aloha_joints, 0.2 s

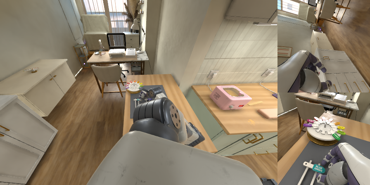R joints -37 19 61 107 47 -54 33, 238 -646 33, 42 16 -89, 36 -93 0, 12, tips 15 28 124, 15 66 125, 6 43 74, -10 40 66, -22 39 59. L joints 93 93 -80 125 99 -49 -48, 480 339 324, 55 15 -82, -35 93 -6, 12, tips 15 -28 125, 16 -66 126, 7 -43 74, -10 -40 66, -22 -39 59. Torso joints 781. Base. Head -73 42. Camera 75 -80 640, 22 -71 -67, -96 -29 0
[1.624, 1.620, -1.401, 2.179, 1.727, -0.850, -0.839, 0.12, 0.015, -0.028, 0.125, 0.016, -0.066, 0.126, 0.007, -0.043, 0.074, -0.010, -0.040, 0.066, -0.022, -0.039, 0.059, -0.653, 0.334, 1.057, 1.872, 0.819, -0.949, 0.572, 0.13, 0.015, 0.028, 0.124, 0.015, 0.066, 0.125, 0.006, 0.043, 0.074, -0.010, 0.040, 0.066, -0.022, 0.039, 0.059, 0.781, 0.000, 0.000, 0.000, -1.272, 0.733]

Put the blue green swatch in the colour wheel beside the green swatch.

[1.624, 1.620, -1.401, 2.179, 1.727, -0.850, -0.840, 0.12, 0.015, -0.027, 0.125, 0.015, -0.066, 0.126, 0.007, -0.043, 0.074, -0.010, -0.040, 0.065, -0.021, -0.039, 0.059, -0.648, 0.329, 1.048, 1.860, 0.816, -0.936, 0.563, 0.08, 0.015, 0.033, 0.124, 0.016, 0.061, 0.125, 0.006, 0.043, 0.074, -0.010, 0.040, 0.066, -0.022, 0.039, 0.059, 0.781, 0.000, 0.000, 0.000, -1.269, 0.733]
